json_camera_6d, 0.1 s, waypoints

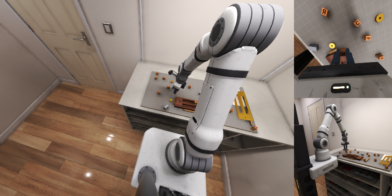R 229 -55 779, -1 53 85, 58 -69 44, 18. Base. Camera 1574, 0 -54 -84
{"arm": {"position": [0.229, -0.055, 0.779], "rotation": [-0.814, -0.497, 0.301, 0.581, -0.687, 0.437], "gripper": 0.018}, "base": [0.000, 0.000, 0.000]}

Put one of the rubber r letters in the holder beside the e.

{"arm": {"position": [0.289, -0.029, 0.763], "rotation": [-0.898, -0.371, 0.235, 0.439, -0.756, 0.485], "gripper": 0.000}, "base": [0.000, 0.000, 0.000]}
